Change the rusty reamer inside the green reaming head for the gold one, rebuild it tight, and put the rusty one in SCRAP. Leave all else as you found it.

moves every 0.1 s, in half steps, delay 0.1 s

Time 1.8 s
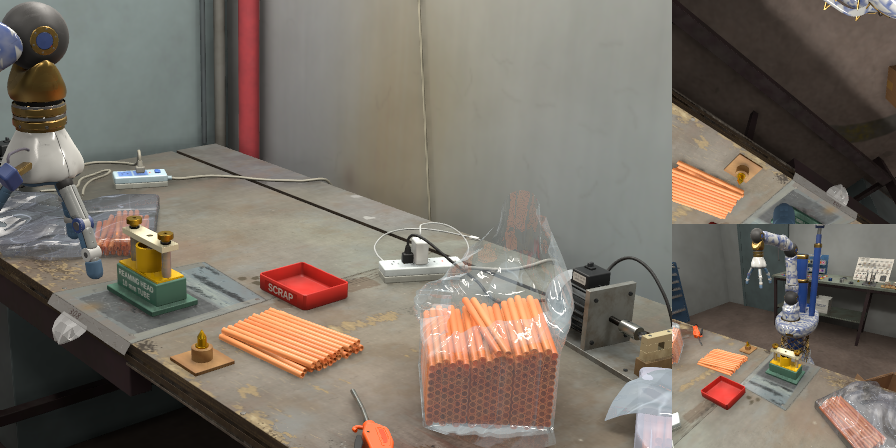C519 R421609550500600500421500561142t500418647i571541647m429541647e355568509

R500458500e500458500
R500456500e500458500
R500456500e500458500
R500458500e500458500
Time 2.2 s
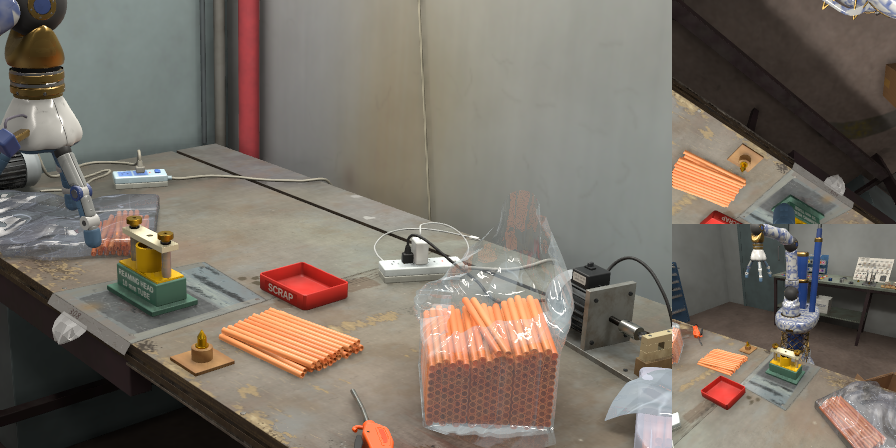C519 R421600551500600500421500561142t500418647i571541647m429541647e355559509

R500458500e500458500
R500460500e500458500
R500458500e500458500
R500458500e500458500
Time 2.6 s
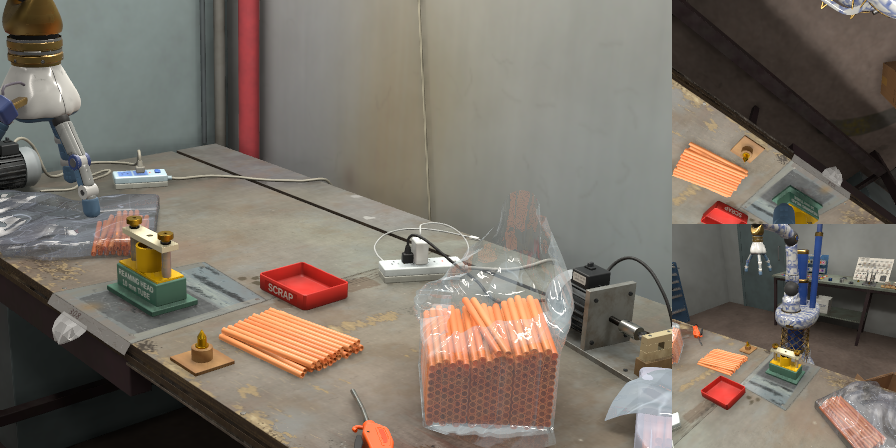C519 R421591551500600500421500561142t500418647i571541647m429541647e355550509

R500456500e500458500
R500458500e500458500
R500460500e500458500
R500460500e500458500
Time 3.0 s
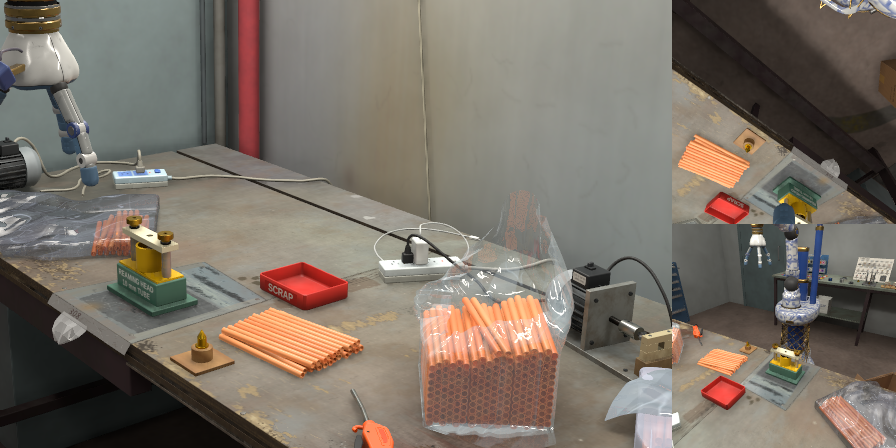C519 R421582551500600500421500561142t500418647i571541647m429541647e355541509

R500458500e500458500
R500458500e500458500
R500460500e500458500
R500466500e498458499
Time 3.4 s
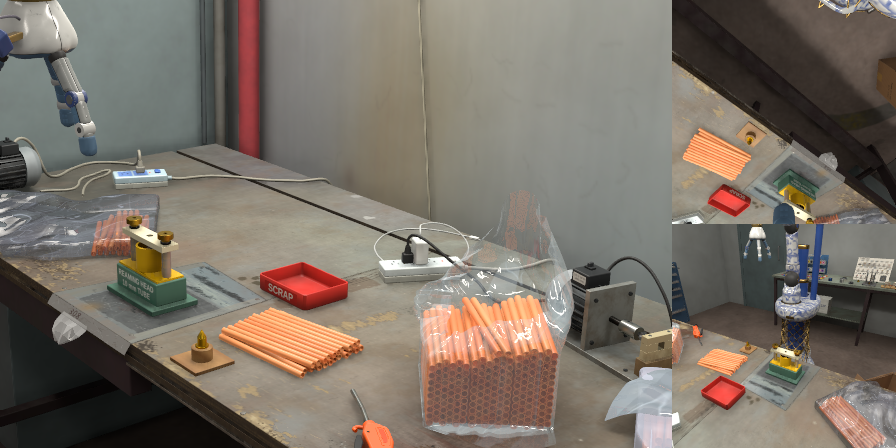C519 R421573551500600500421500561142t500418647i571541647m429541647e355533509

R500476500e498464499
R500488500e498478499
R500496500
hold
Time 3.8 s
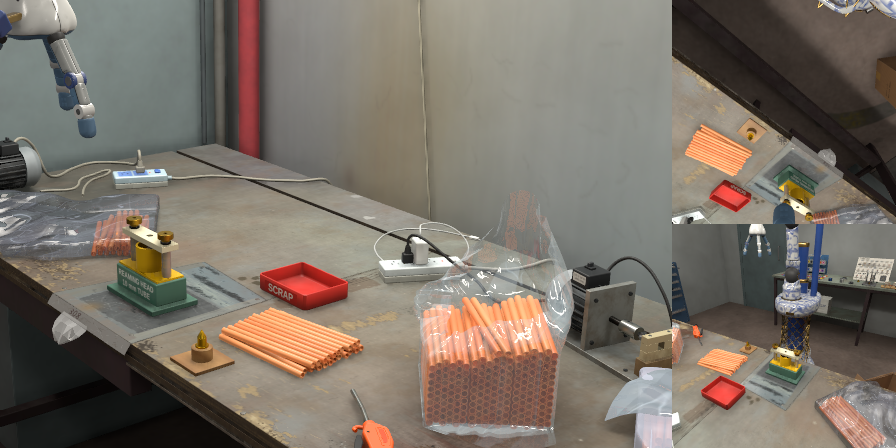C519 R421569551500600500421500561142t500418647i571541647m429541647e354525508

hold
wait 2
B504502498
B510504496
B518507493
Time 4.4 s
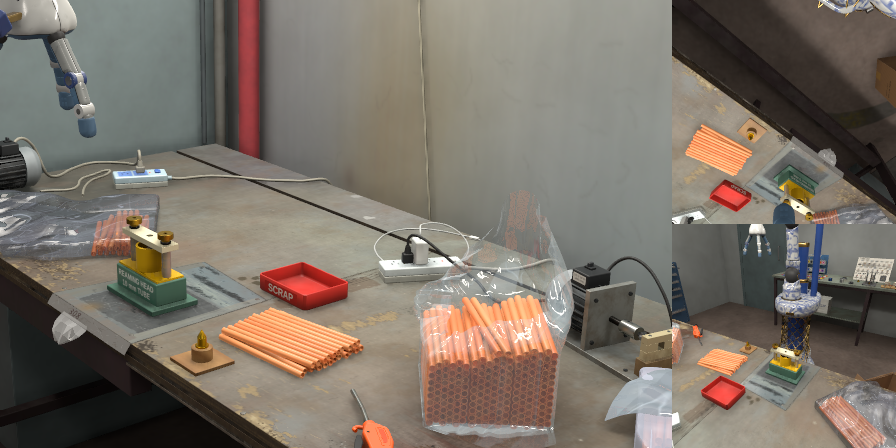C519 R421569551500600500421500561142t500418647i571541647m429541647e354526509

B524510490
B531512487
B536514484
B541516483
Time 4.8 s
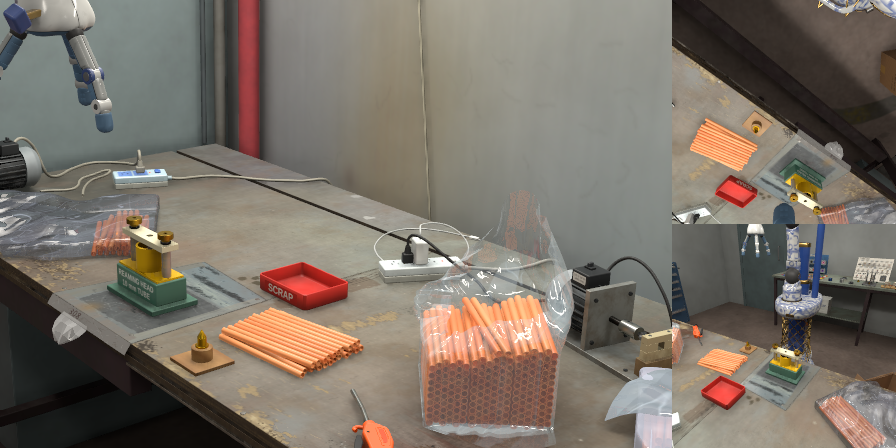C519 R425569558500600500423500564142t500418647i571541647m429541647e358526518

B544518481
B547518480
B549519479
B550519479
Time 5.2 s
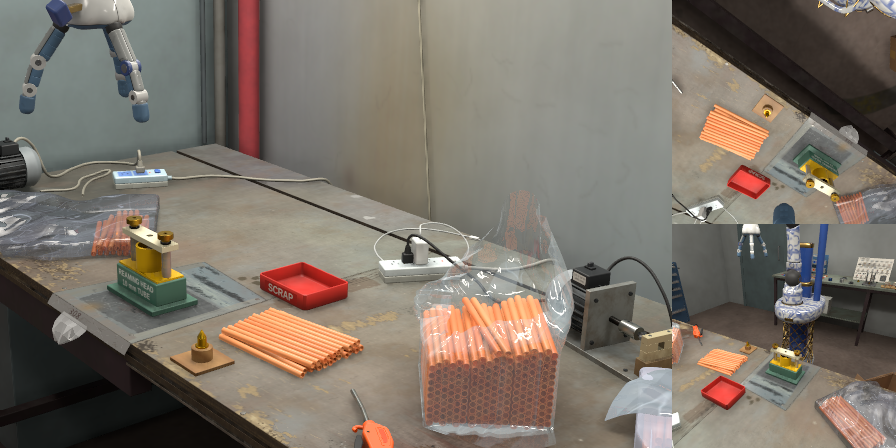C519 R434569572500600500426500568142t500418647i571541647m429541647e365526536

B549519479
B548519480
B546518481
B542517482
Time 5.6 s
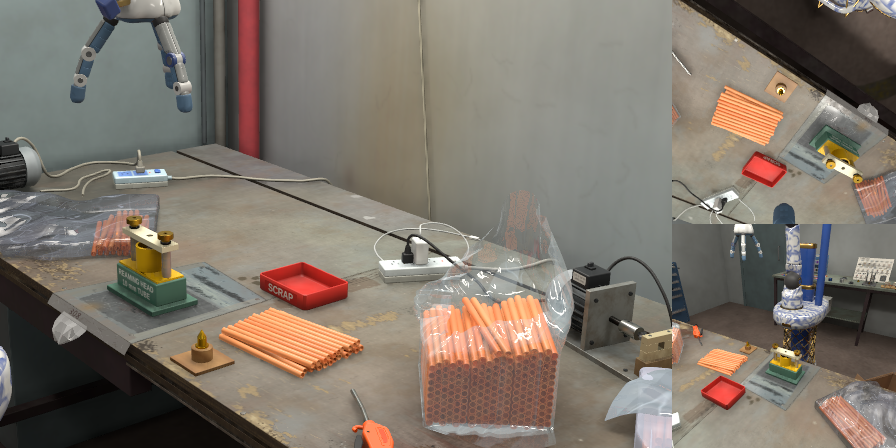C519 R446569588500600500431500572142t500418647i571541647m429541647e374526556

B537515484
B532513486
B527510489
B521508491
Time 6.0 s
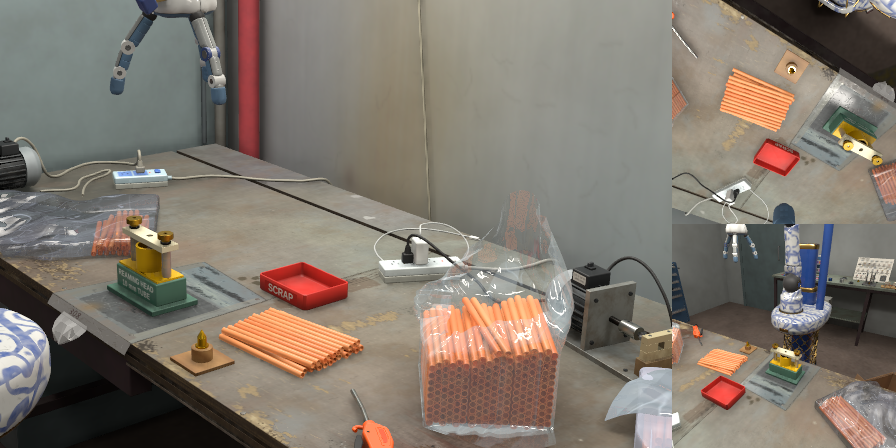C519 R455569599500600500434500575142t500418647i571541647m429541647e382526571

B513505494
B506503497
R499498497
hold
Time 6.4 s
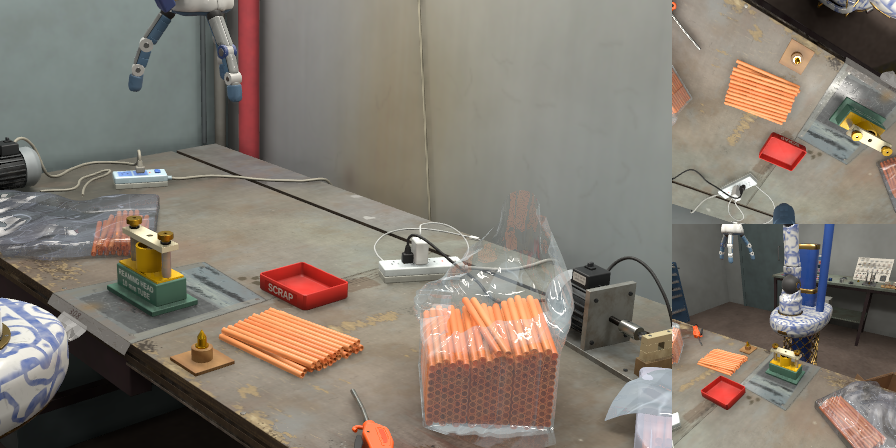C519 R459569604500600500436500577142t500418647i571541647m429541647e385526576

hold
R495514515500510500500t500502500i499499500m501499500
R488530532500520500500t500507500i494497500m506497500
R481548553500532500500t500512500i490494500m510494500
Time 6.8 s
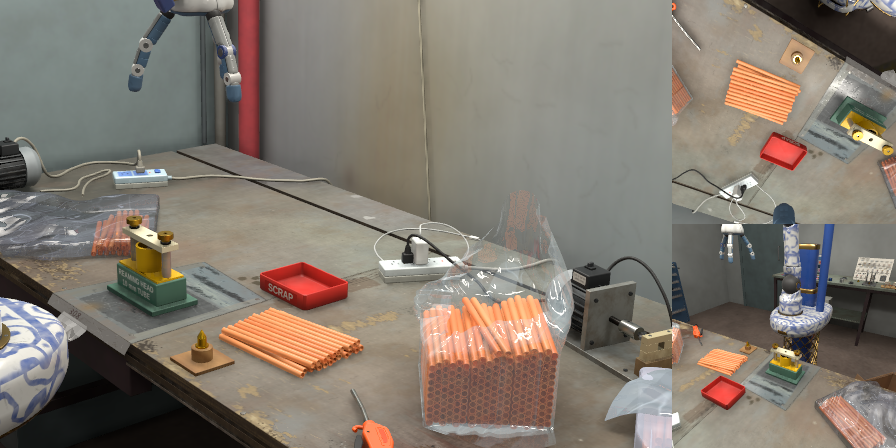C519 R459570604500600500438500578142t500419647i570541647m430541647e385526576

R476560566500540500500t500511500i490495500m510495500
R475568572500544500500t500509499i491495499m509495499
R475568572500546500500t500506500i491495500m509495500
R475568572502546501500t500505500i491494500m509494500
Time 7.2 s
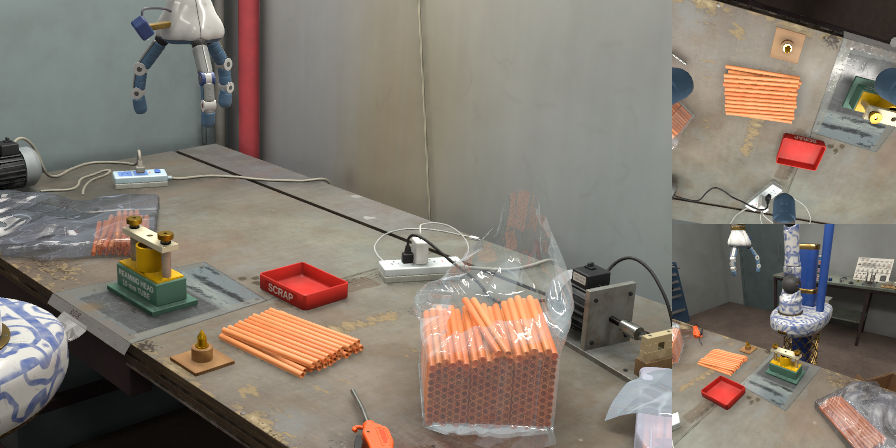C519 R454582617500600500461501592119t500432647i559534647m441534647e384525577

R474568574503546499500t500505500i490494500m510494500
R474568574503546499500t500507500i490494500m510494500
R475568572500546500500t500508500i490494500m510494500
R475568572500546500500t500508500i490494498m510494498
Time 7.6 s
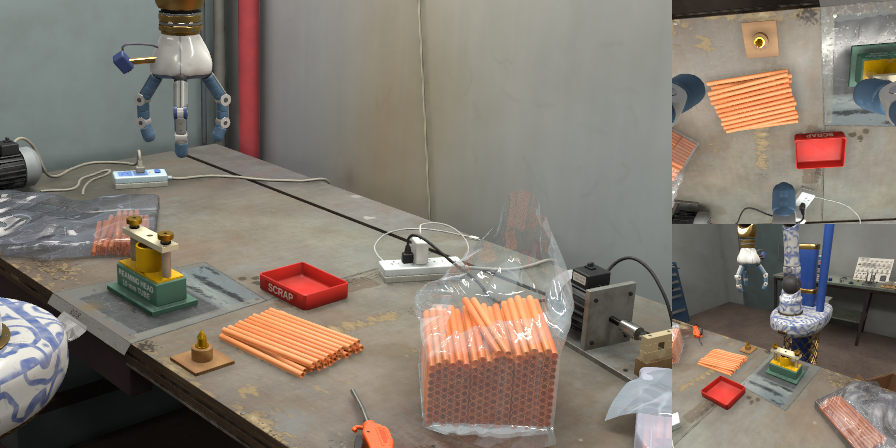C519 R449597633500600500493500600097t500439647i547527647m453527647e387526581

R475568572502546501500t500508500i490494494m510494494
R475566572503546499500t500508500i490494490m510494490
R475566572503546499500t500508500i489494488m511494488
R474568574500546500500t500511495i490494491m510494491
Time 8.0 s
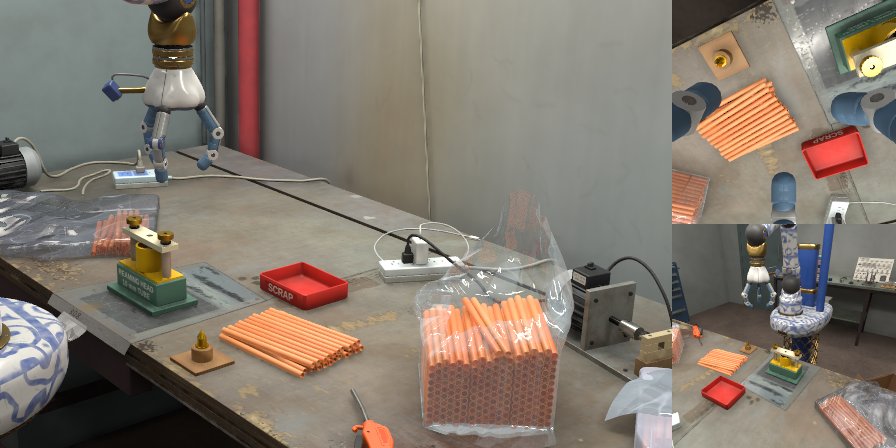C519 R444611648500600499527500596069t500449647i534519641m466519641e393528589

R474568574500546500500t500512491i496498496m504498496
R475568572503546499500t500511489i497499499m503499499
R477566568503544499500t500512491i497499500m503499500
R480554557503538499500t500510495
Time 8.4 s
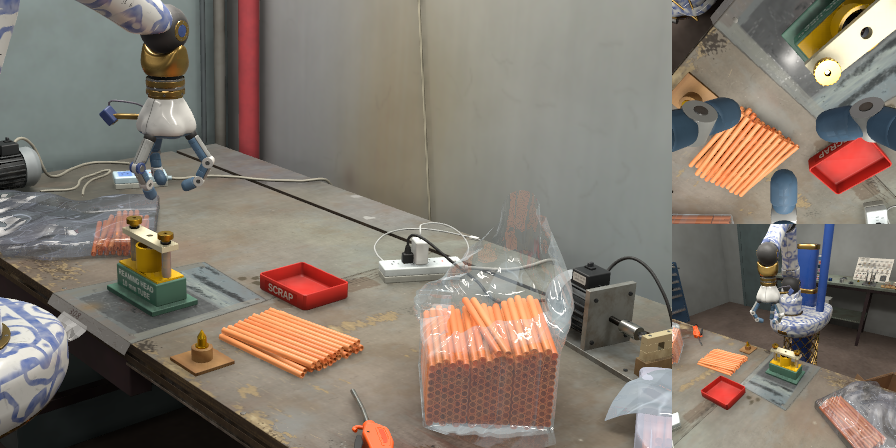C519 R438626663500600499557501582047t500464638i526515633m474515633e399532601

R486540542502528501500t500506500i491495496m509495496
R492518523502514501500t500494503i499499500m501499500
Rt500498498
R500500500t500501497
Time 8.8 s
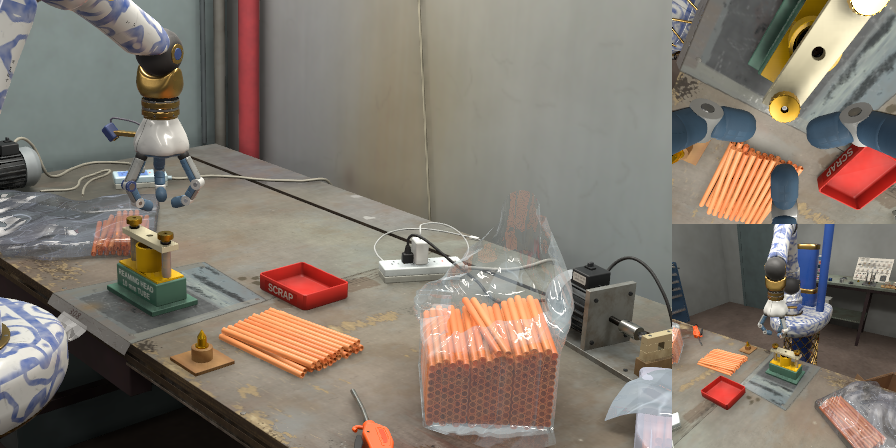C519 R435634673500600500573501569033t500471635i520512631m480512631e402536609

Rt500510494i496497496m504497496
Rt500516491i485491488m515491488
Rt500501501i502501501m498501501
R501500498501508498500
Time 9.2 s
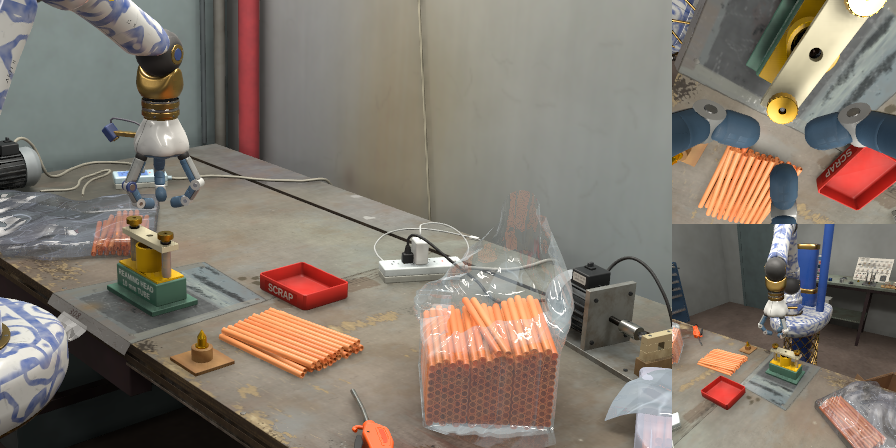C519 R435635673500600500573500569024t500479629i517509628m483509628e401536609

R502502501501540498500
R502506501500576500500t500497501
R502510501500602500500
R500512500500614500500
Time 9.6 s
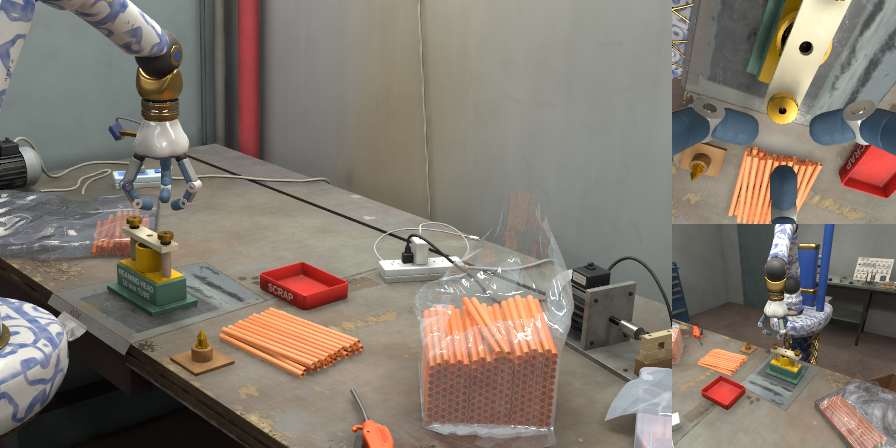C519 R435635673500600500589500546036t500474633i523513633m477513633e400536610

R500512500500618500500
R500512500498620499500
R502510501498620499500
R500510500501620498500
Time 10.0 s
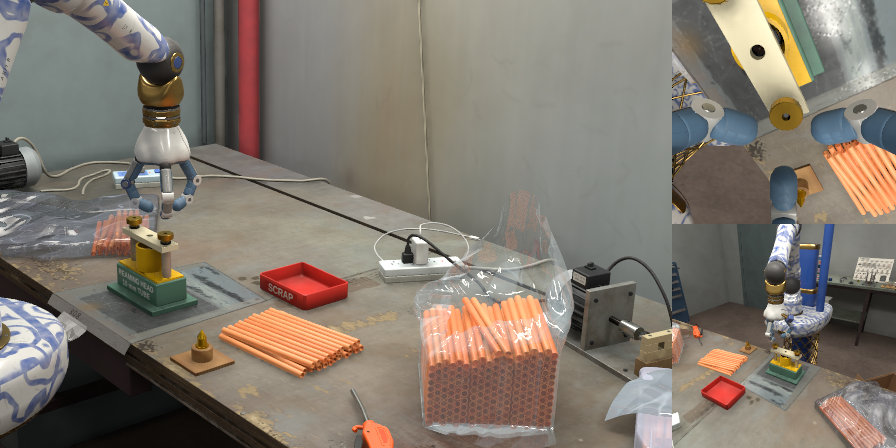C519 R435638673500600500593500464036t500474632i523513633m477513633e398537613

R502512501501618498500
R500512500501618498500
R500510500500610500500
R500508500500596500500
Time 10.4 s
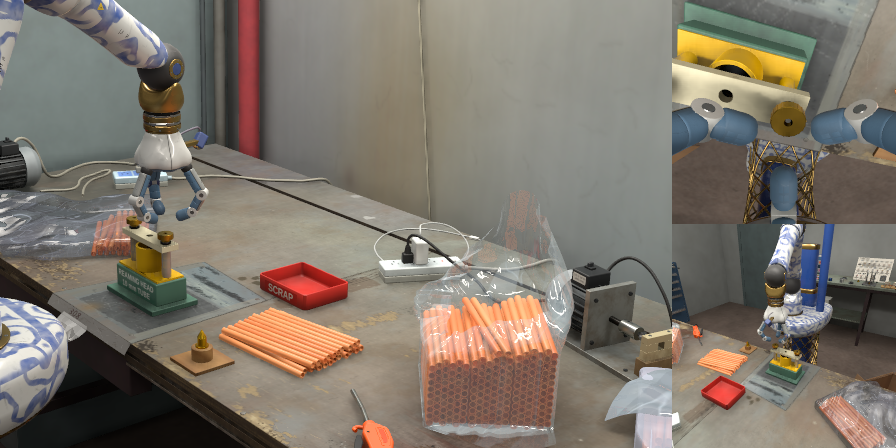C519 R436640673500600500533500406036t500474632i523513633m477513633e394538616

R502506501498558499500
R500502500498522499500
hold
hold
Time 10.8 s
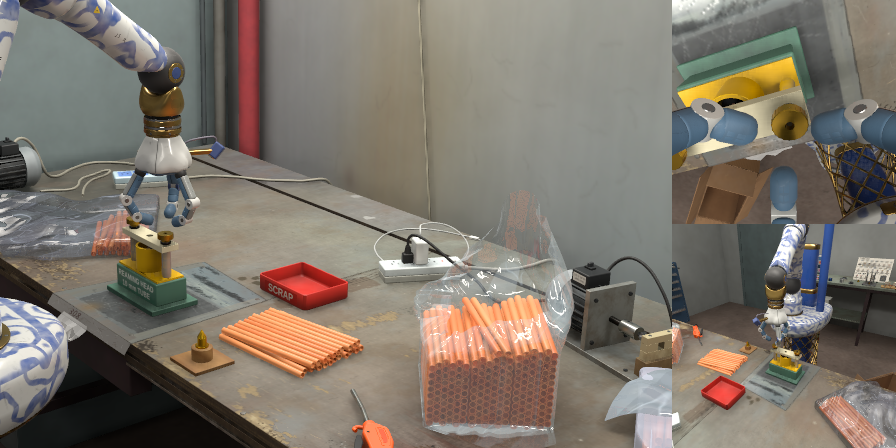C519 R436642673500600500488500401036t500474632i523513633m477513633e392539618

R500500500
hold
R501502498
R502516496
R502530495
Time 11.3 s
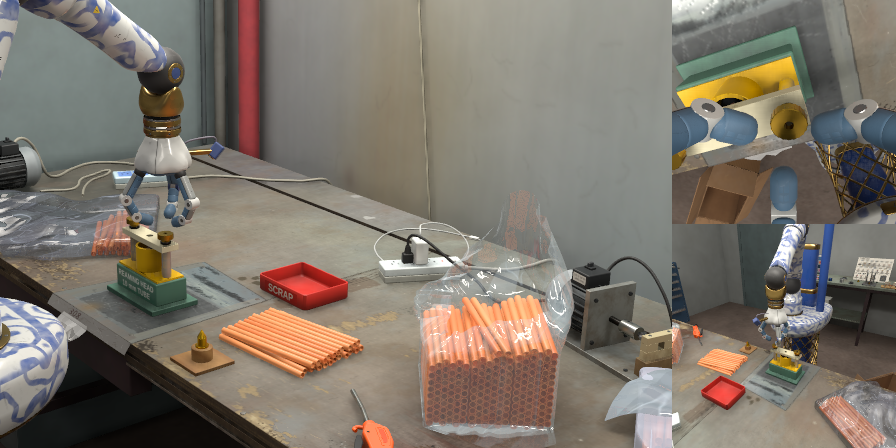C519 R436642673500600500488500401036t500474632i523513633m477513633e392538618

R502532495
R501526498
R500516500
R500506500500502500500
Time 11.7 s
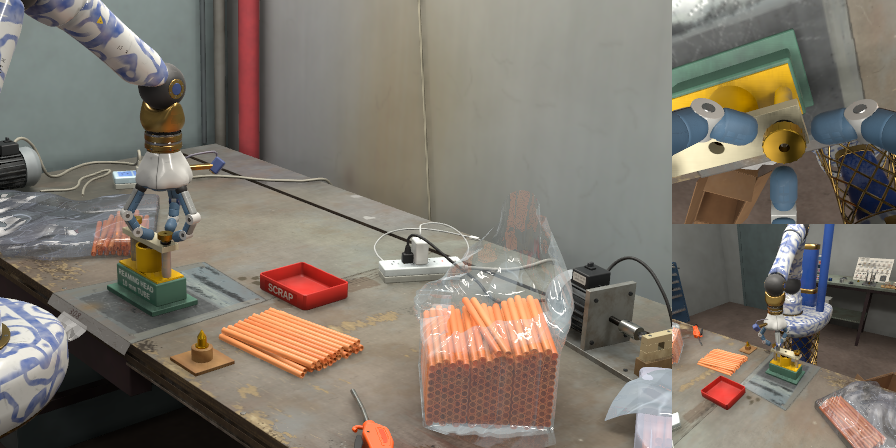C519 R436648672500600499488499401036t500474632i523513633m477513633e393540621

hold
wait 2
R500498500500498500500t500505500i495497500m505498500
R500498500500496500500
R500500500500488500500t500505500m505497500
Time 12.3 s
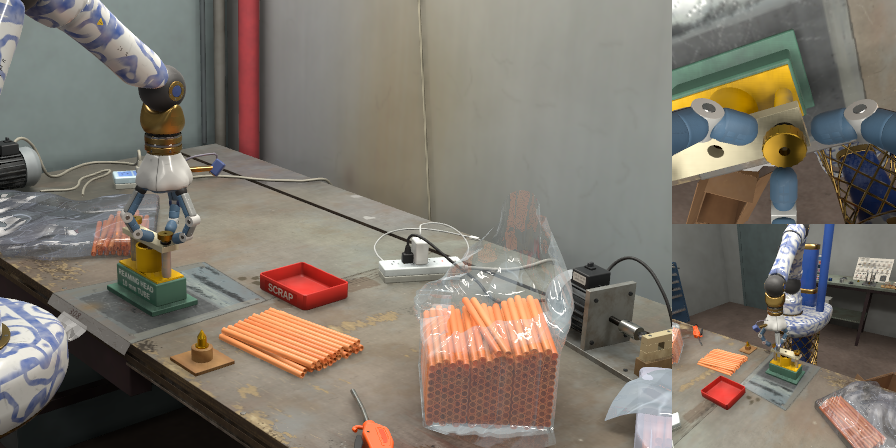C519 R436649672500600499488499401035t500475632i522513633m478513633e394540621

R501500498502476501500t500503500i495497500m505497500
R501500498502454501500t500503500i495497500m504497500
R500500500500430500500t500503500i495497500m505497500
R499500502500406500500t500499500i499499499m501499499
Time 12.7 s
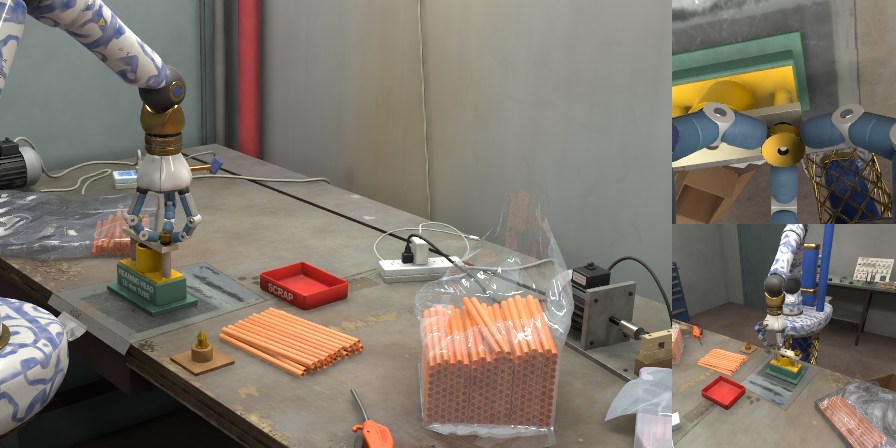C519 R436649672500600500506500400023t500480633i517510633m483510633e395540620

R499500502500390500500t500503497i494496495m507497495
R500500500500384500500t500507494i488492490m513494490
R500498500499382502500t500511493i484490487m517492487
R500498500501382503500t500509495m517493489
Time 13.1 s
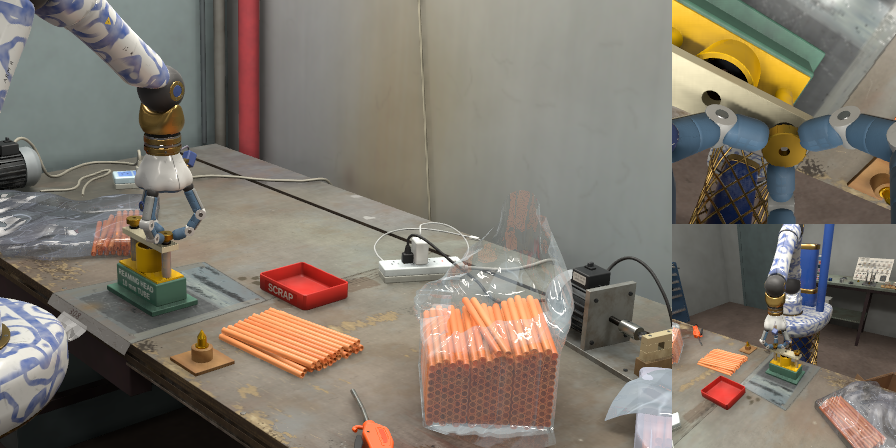C519 R436649672501600500573499431020t500482631i515509632m484507632e399539618

R500496500502382501500i485491489
R500496500500382500500
R499496502500382500500
R499496502499382502500m516495489
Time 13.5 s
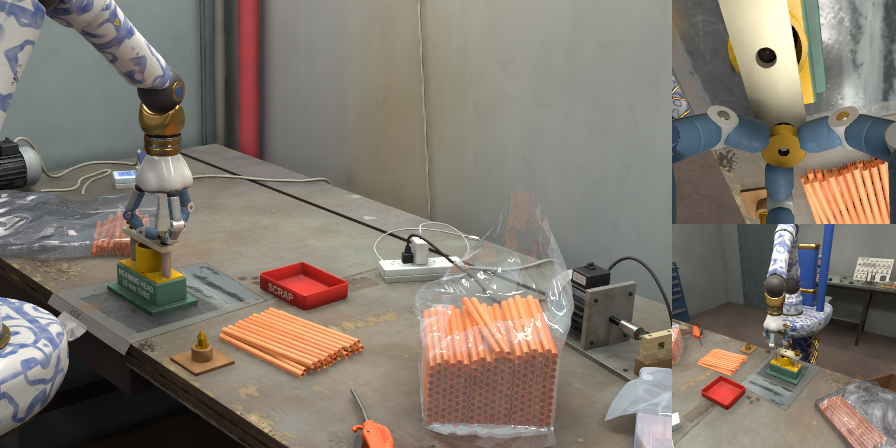C519 R436649672500600500599500510018t500482631i514509632m484506632e403539615

R499496502501382503500
R500496500502380501500
R500496500502382501500
R497498501500382500500
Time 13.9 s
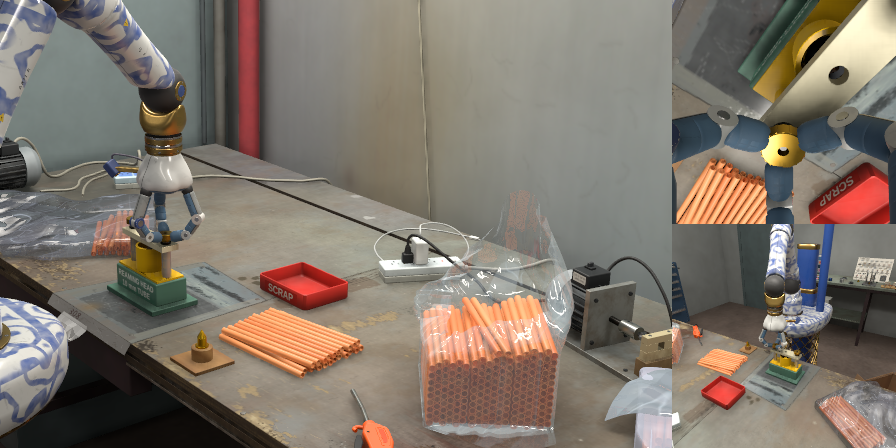C519 R436649672500600500557500582018t500482631i514509632m484506632e408539612

R497498501500382500500
R498496499500382500500
R500496500500382500500
R500496500500382500500
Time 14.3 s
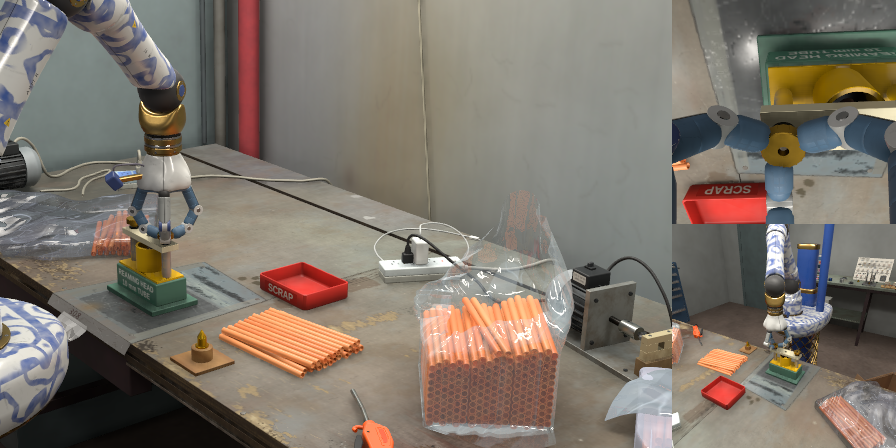C519 R436649672500600500475500597018t500482631i514509632m484506632e413540609

R500496500500382500500t500509494m517496490
R499496502500382500500
R497496501500382500500
R498496499502382501500e537514481
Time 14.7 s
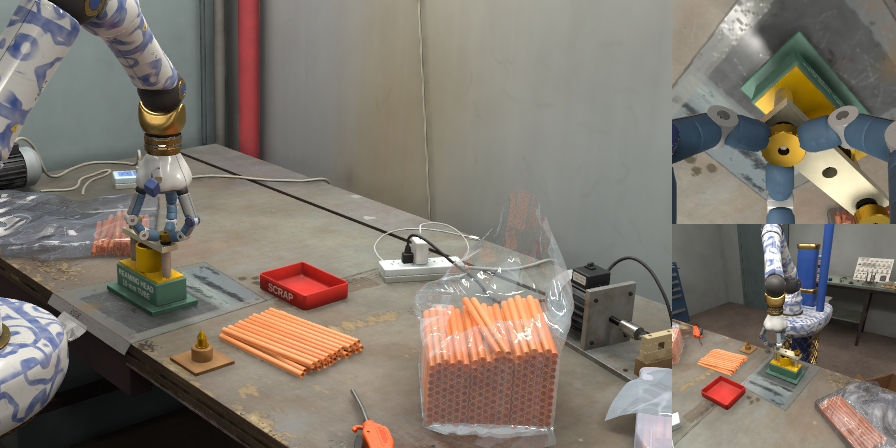C519 R436649672500600500411500545018t500482631i515509632m485506632e418542607

R500496500501382503500
R500496500500382500500
R499496502500386500500
R500496500502406501500
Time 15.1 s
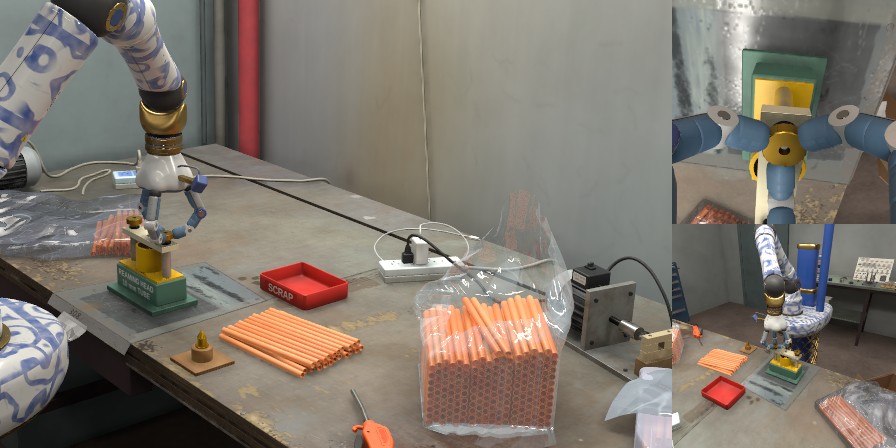C519 R436649672500600500408500461018t500482631i515509632m485506632e426545603

R500496500502432501500
R500496500500462500500
hold
Rt500508495i486491490m514496491
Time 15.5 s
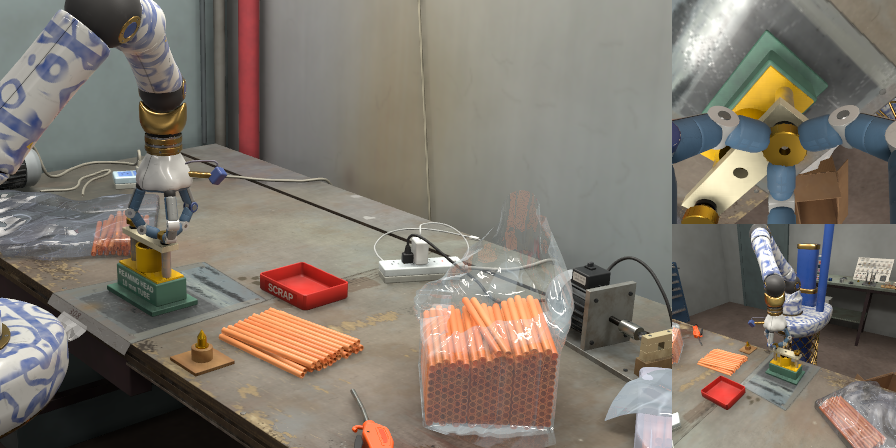C519 R436649672500600500439500421018t500482631i515509632m485507632e430547601

Rt500509494i484491488m516495489
Rt500507495i488493491m512496492
R499496502500504500500t500502499i495497498m505499498
R499496502500508500500t500499500i500500501m500500501
R500498500500524500500t500498500i501500500m499500500
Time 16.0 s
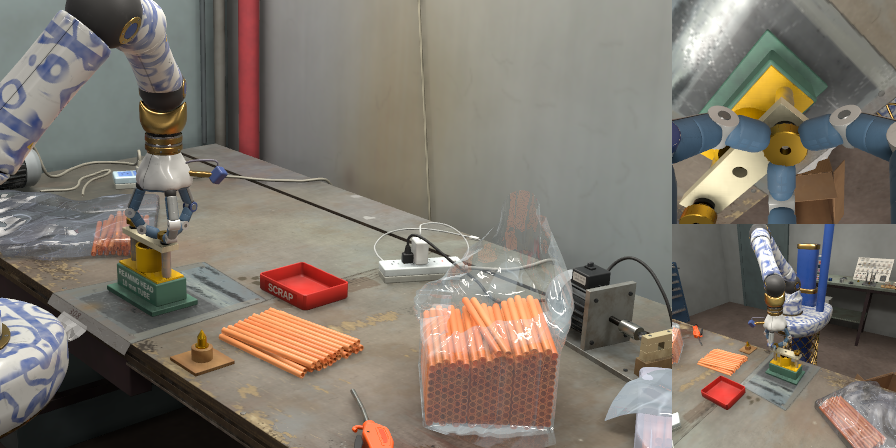C519 R436648672500600499439499421020t500482632i516509633m484507633e430547601

R500500500500544500500t500498500i501500499m499500499
R500500500500574500500t500498500i501501499m498501499
R498500499500602500500t500496500i502502499m497502499
R498500499498614499500t500497500i502503499m496502499
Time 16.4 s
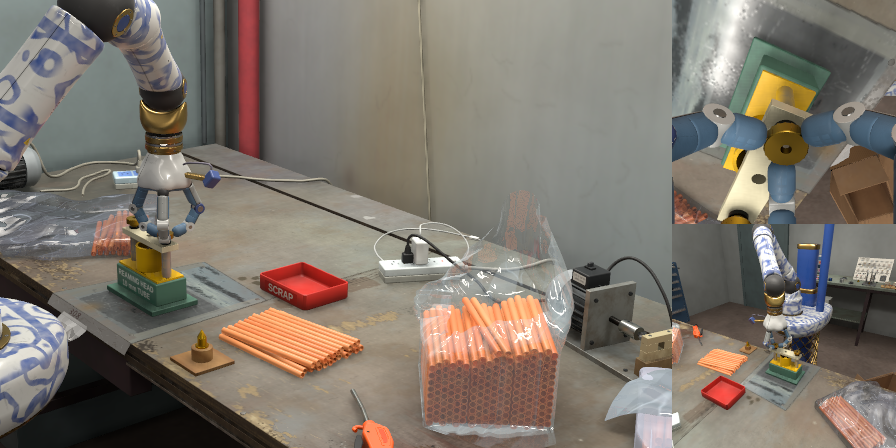C519 R436648672500600500413500451025t500479632i519510633m482508633e427546602

R498500499498616499500m498501500
R500498500498618499500i501501500m498501500
R501498498500618500500m500501500
R503500499500618500500m500502500
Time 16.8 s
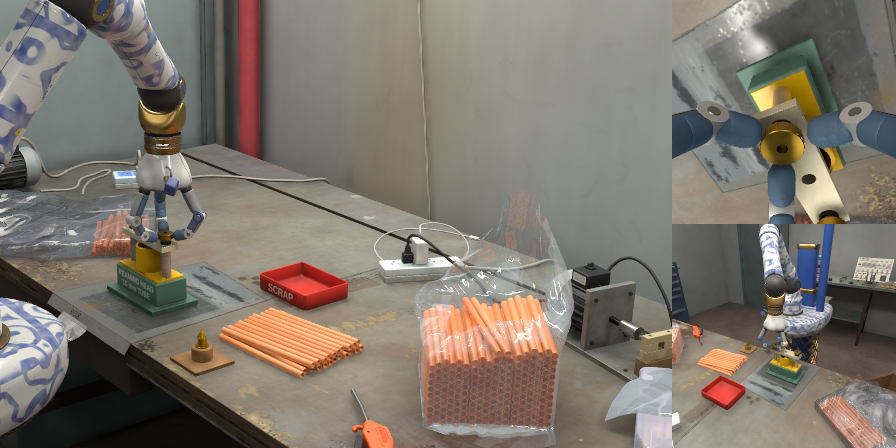C519 R436648672500600500406500534030t500477632i520512632m480510632e420542606

R500500500498616499500
R500500500498616499500
R500500500498616499500t500500501
R501500498500618500500
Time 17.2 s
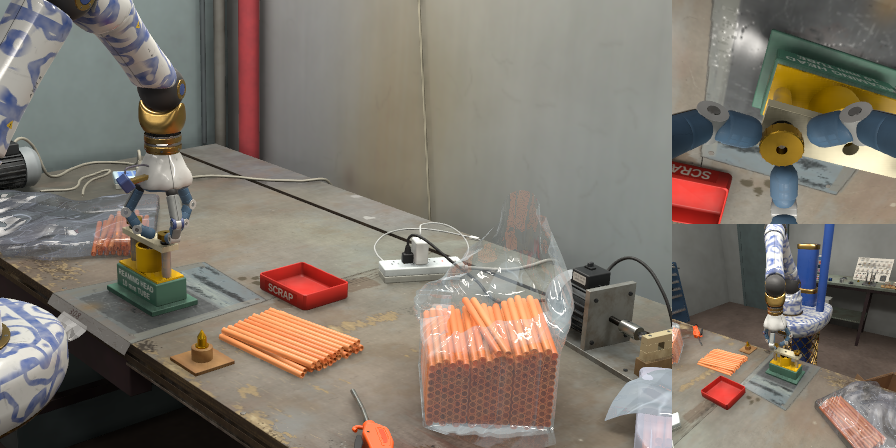C519 R436648672500600500463500593031t500477632i520512633m480512632e414541609

R500498500500618500500
R500498500500616500500
R500500500498616499500
R500500500498616499500
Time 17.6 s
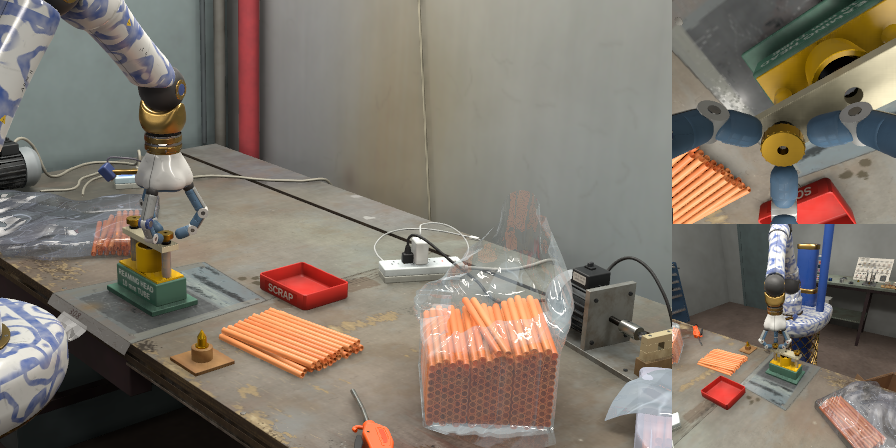C519 R436648672500600500545500589031t500477633i520512633m480512632e409540611

R500500500500616500500
R500500500501618498500
R501500498501618498500
R500498500500616500500
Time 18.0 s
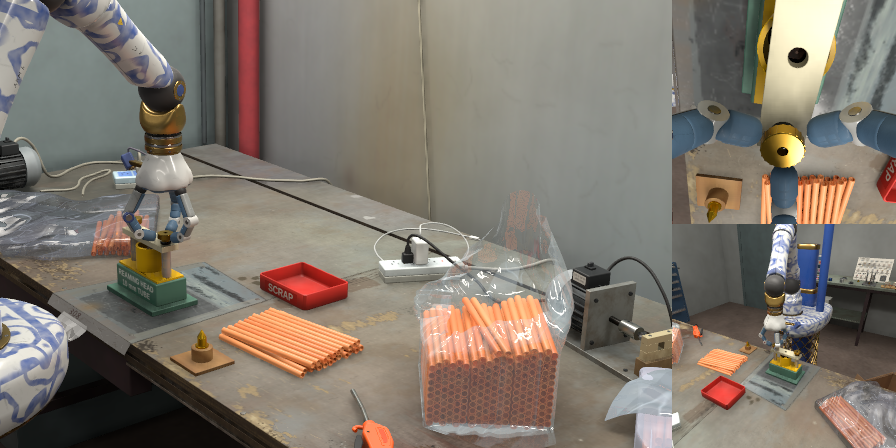C519 R436648672500600500597500524031t500477633i520512633m480512632e404539614

R500498500500616500500
R500500500498616499500
R501500498498616499500
R500500500500616500500
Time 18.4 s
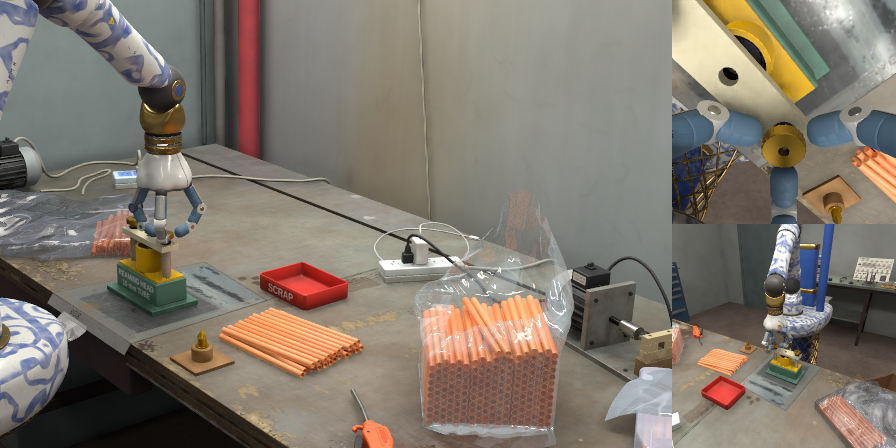C519 R436648672500600500582500443031t500477633i520512633m480512632e400539617

R500500500501618498500
R500500500499618497500e483502510
R500500500498612499500
R501500498500592500500
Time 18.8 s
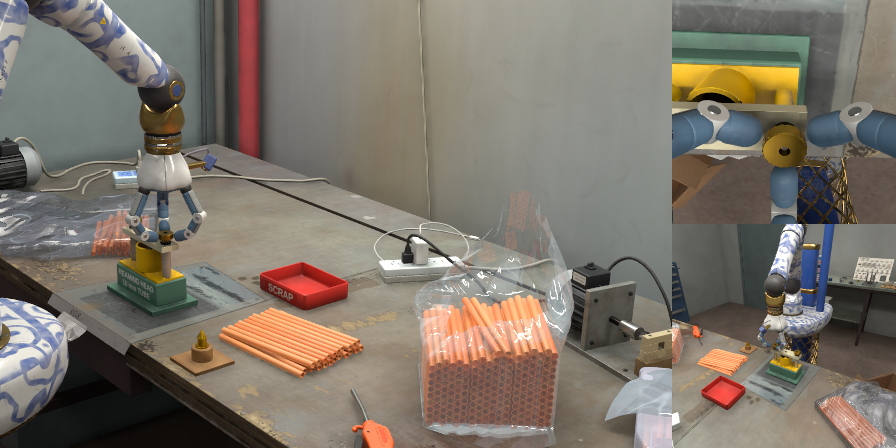C519 R436648672500600500512500401031t500477633i520512633m480512632e395540619

R500498500501568498500
R500498500500538500500
hold
hold
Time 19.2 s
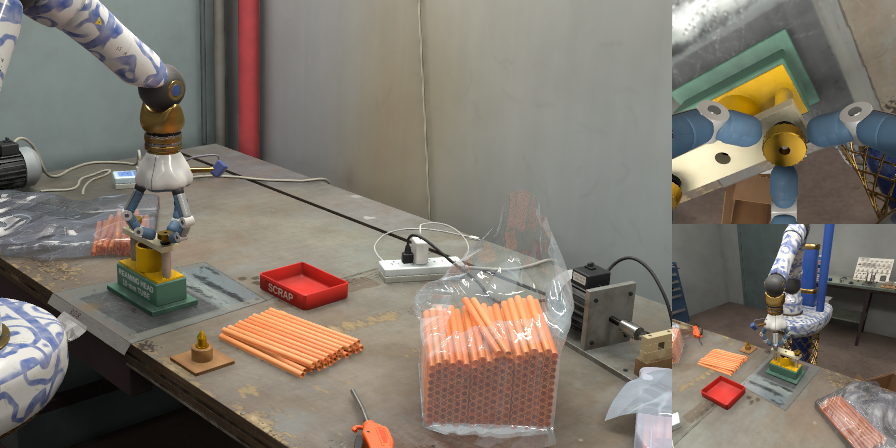C519 R436648672500600500470500405031t500477633i520512633m480512632e393540621

hold
R498500499500498500500t500503500i498498500m502499500
R500500500500496500500t500505500i496497500m504498500
R500500500500488500500
R500500500500476500500t500504500i496498500m504498500
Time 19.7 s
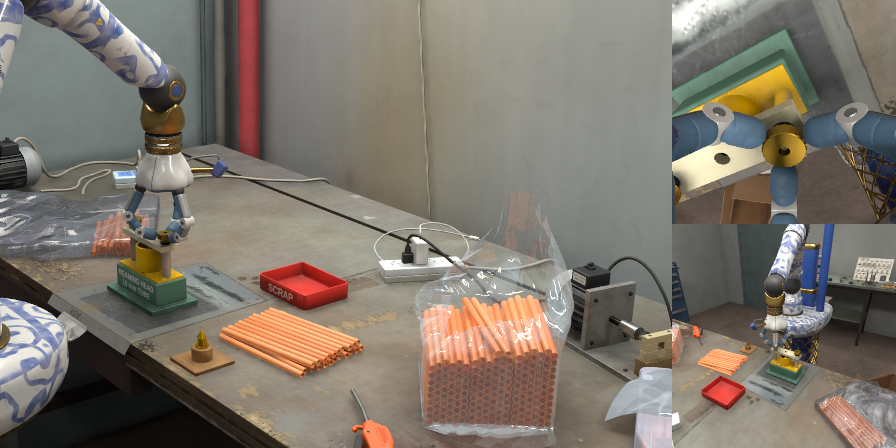C519 R436648672500600500472500404025t500480633i518510633m482511632e393540621

R500500500500452500500t500503500i496498500m500500501
R500500500500428500500t500500499i498499499m502499499
R500500500500404500500t500502497i495496496m505497496
R498500499500388500500t500505496i492495494m509495494
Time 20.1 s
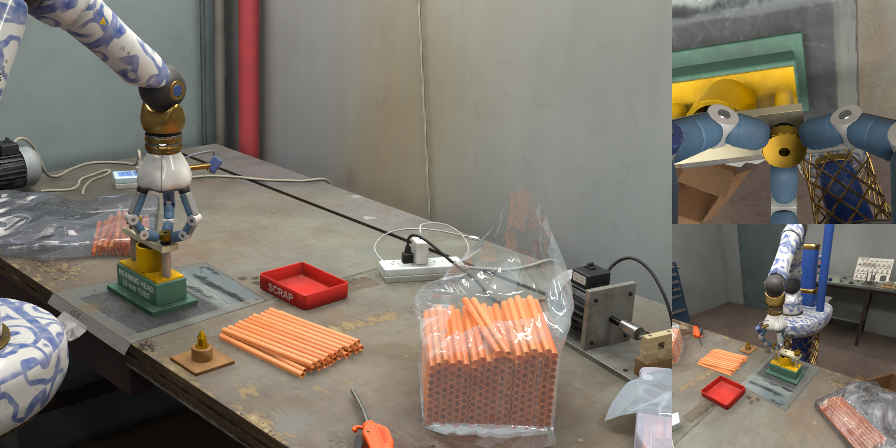C519 R436648672500600500513500401022t500482633i516510633m483510633e395540620

R498498499502380501500i492495494
R500498500501378503500
R500498500499378502500
R500498500500378500500
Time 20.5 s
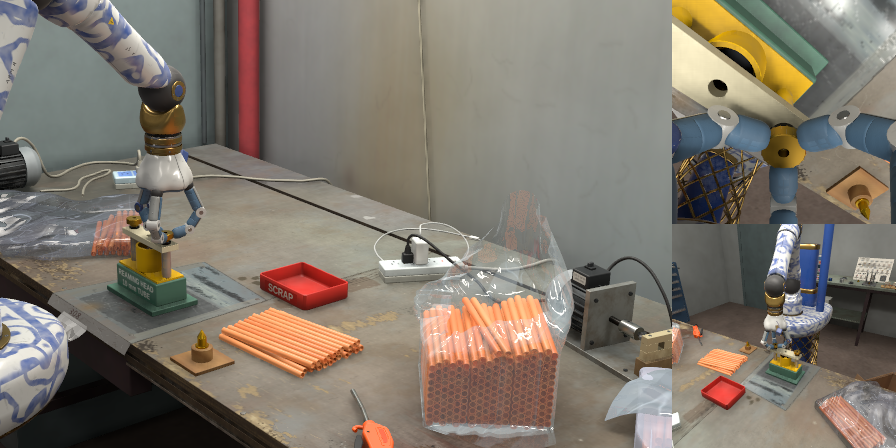C519 R436649672500600500584500446019t500482632i515509632m484509632e400539617

R500498500502378501500i493496496
R500498500502378501500
R500498500500378500500
R500498500500378500500
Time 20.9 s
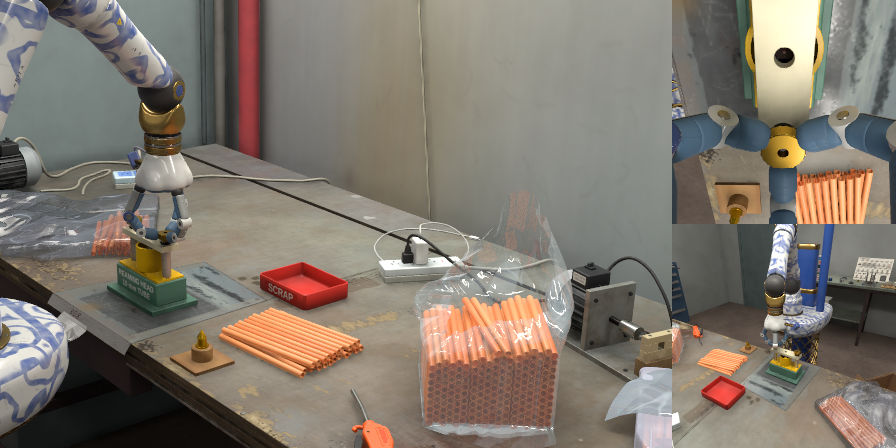C519 R436648672500600500595500530019t500482632i515508632m484509632e404539614

R500498500499378502500
R500498500499378502500
R500498500502378501500
R500498500502378501500
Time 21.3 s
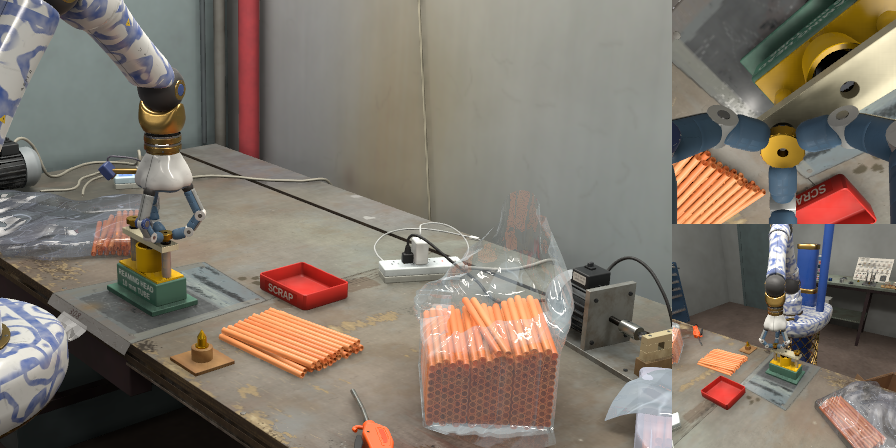C519 R436648672500600500537500593019t500482632i515508632m484508632e409540612

R500498500500376500500
R502498501500376500500
R502498501500378500500
R501498503500378500500
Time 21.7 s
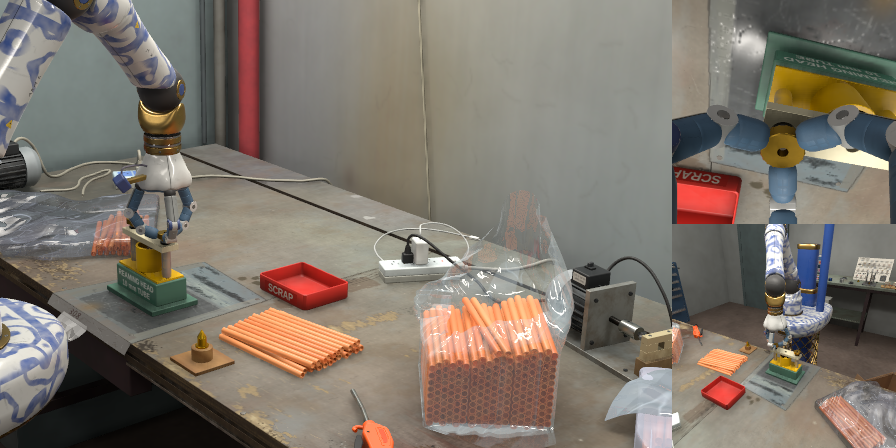C519 R436648672500600500450500587019t500482632i515508632m484508632e414540609

R499498502500378500500
R499498502501378503500
R499498502501378503500
R499498502502378501500
